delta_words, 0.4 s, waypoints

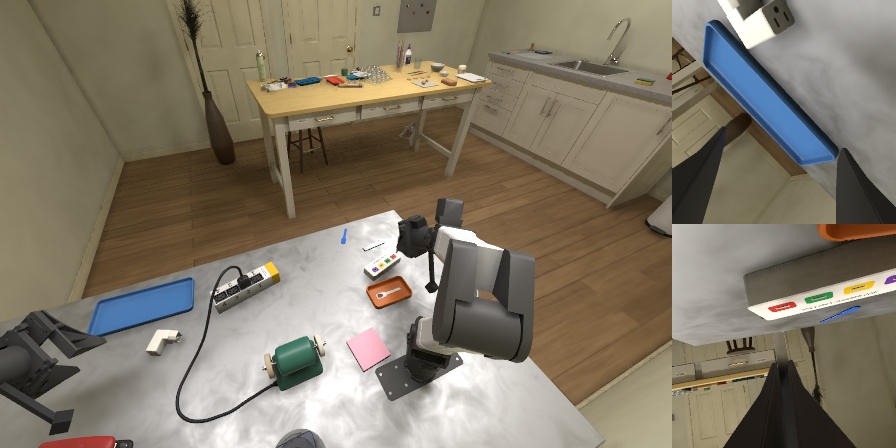R 188 578 533, -42 57 70, -86 -1 -51, 8. L -489 547 216, 3 69 72, -68 54 -50, 75. Camera 652, 0 67 74, 100 0 0

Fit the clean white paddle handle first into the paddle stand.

R left 1 down 3 away 1 close 8
